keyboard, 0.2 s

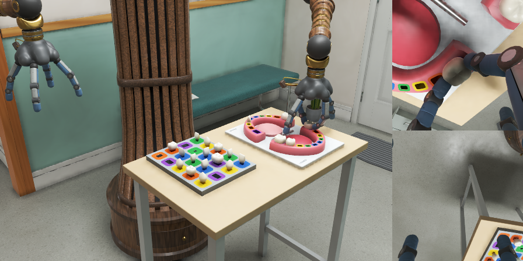R -504 457 1247, 0 100 0, 99 0 13, 195, tips 0 -110 179, 109 0 179, 0 109 179, -109 0 179. L 407 627 1357, 0 100 0, -52 0 85, 30, tips 0 25 178, 115 0 177, 0 -25 178, -116 0 177. Base. Camera 689, -1 43 90, 100 2 0

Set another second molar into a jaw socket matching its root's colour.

L> r2 x15 thumb 0 7 4 middle 0 -10 6
